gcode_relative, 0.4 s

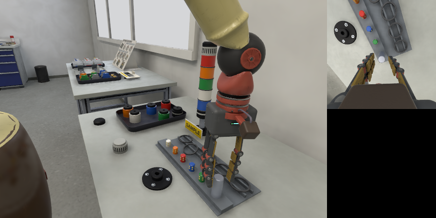R 455 -431 88, -1 1 -100, 72 -70 -1, 46. Camera 93 -549 405, 71 58 -39, 63 -77 1

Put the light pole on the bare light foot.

G91 G1 X-1.1 Y0.6 Z-13.0 A-0.2 B0.0 C0.0 S46.5
